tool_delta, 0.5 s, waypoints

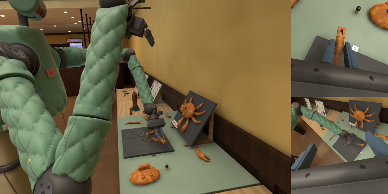R -24 -51 744, 27 45 85, 84 32 -43, 110. L 66 519 1021, 26 70 -66, -93 0 -36, 20. Camera 1469, -1 24 97, 100 6 0

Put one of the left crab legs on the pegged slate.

R500500501 L366523364503500498497
